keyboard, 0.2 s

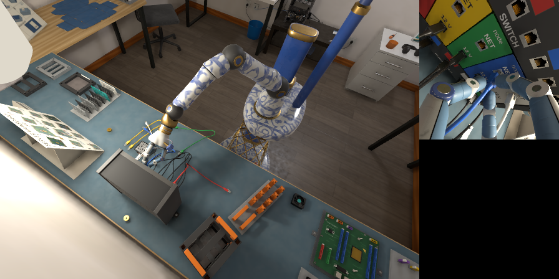R -215 783 353, -43 53 -73, -88 -41 22, 15, tips 0 -13 146, 15 9 146, -13 7 147. Base. Camera 953, 6 85 52, 100 -7 0

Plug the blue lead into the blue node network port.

> x6 thumb 0 3 0 middle 3 -2 0
